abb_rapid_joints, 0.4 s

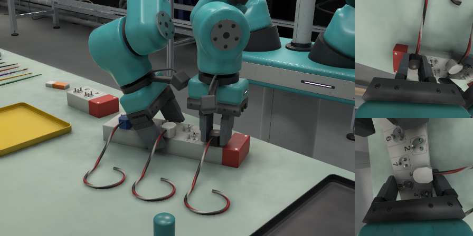R joints -15 60 85 9 49 -88, 628 -11 32, -26 37 -89, 96 20 -20, 79. L joints -15 51 106 -36 34 58, 626 103 54, 0 0 -100, 20 -98 0, 24. Camera 1297 489 403, -76 -53 -38, -58 82 1
T_ROB_R: MoveAbsJ [-15.0,60.2,85.2,8.5,49.0,-87.8], vmax, fine, tool0;
T_ROB_R: g_MoveTo 78.7;
T_ROB_L: MoveAbsJ [-14.5,50.8,105.7,-36.1,34.3,58.2], vmax, fine, tool0;
T_ROB_L: g_MoveTo 24.5;

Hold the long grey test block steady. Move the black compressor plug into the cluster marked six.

T_ROB_R: MoveAbsJ [-14.7,61.2,84.9,8.5,48.4,-88.2], vmax, fine, tool0;
T_ROB_R: g_MoveTo 62.0;
T_ROB_L: MoveAbsJ [-15.6,49.2,105.7,-34.2,36.0,57.1], vmax, fine, tool0;
T_ROB_L: g_MoveTo 12.6;
